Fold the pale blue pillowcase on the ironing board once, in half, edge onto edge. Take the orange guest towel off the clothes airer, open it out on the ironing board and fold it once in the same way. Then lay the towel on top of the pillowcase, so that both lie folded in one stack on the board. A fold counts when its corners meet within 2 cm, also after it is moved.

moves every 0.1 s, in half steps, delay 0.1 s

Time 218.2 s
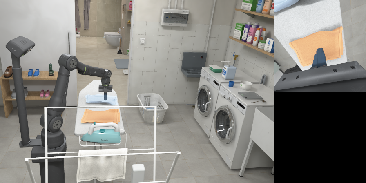C524 R450734728500600500600500509000

R501502499
R516518485493498499500
R533536471484498498500
R549554455477496497500
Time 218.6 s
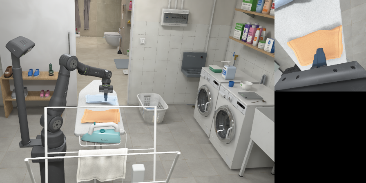C524 R453738725501600495600500510000

R556564445473496495500
R554570447473496495500
R547568454477496497500
R530558471486498497500
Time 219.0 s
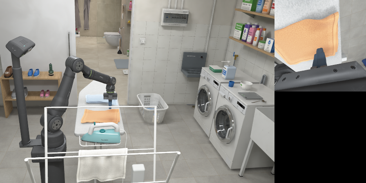C524 R464751714503597477599500513000

R514550486
R503544497
R501536499
R500522500
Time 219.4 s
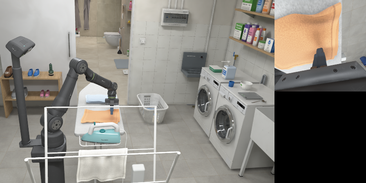C524 R466761713504597475599499513000

R500508500
hold
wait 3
R500502500
R500504500
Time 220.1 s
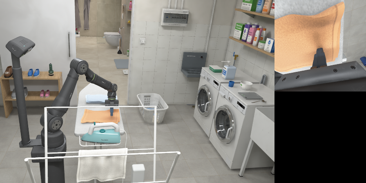C524 R466762713504597475599499513000

R500506500
hold
R500504500
hold
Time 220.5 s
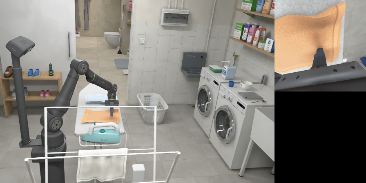C524 R466763713504597475599499513000

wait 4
R500502500
hold
hold
hold
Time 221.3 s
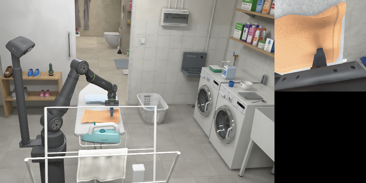C524 R466763713504597475599499513000

hold
hold
hold
R500502500
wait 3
R503502511
R507502521
R510500530
R511500531
